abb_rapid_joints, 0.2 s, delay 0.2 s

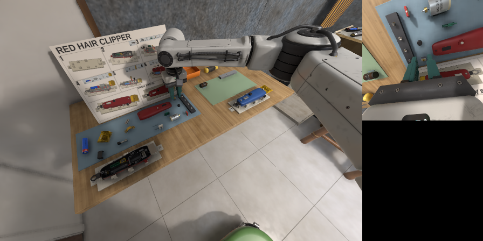R joints 42 85 -96 94 85 -84 55, 910 -22 895, 0 0 -100, 5 100 0, 25. Torso joints 390. Base. Head -28 54. Camera 506 161 1301, 51 -27 -81, -47 -88 0
MoveAbsJ [41.8,85.2,-96.1,93.5,85.1,-84.3,55.3], vmax, fine, tool0;
g_MoveTo 24.9;
Set_torso [389.7];
Set_base [0.0,0.0,0.0];
Set_head [-28.0,54.4];

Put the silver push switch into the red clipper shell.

MoveAbsJ [41.6,84.2,-97.0,93.6,83.5,-83.5,55.3], vmax, fine, tool0;
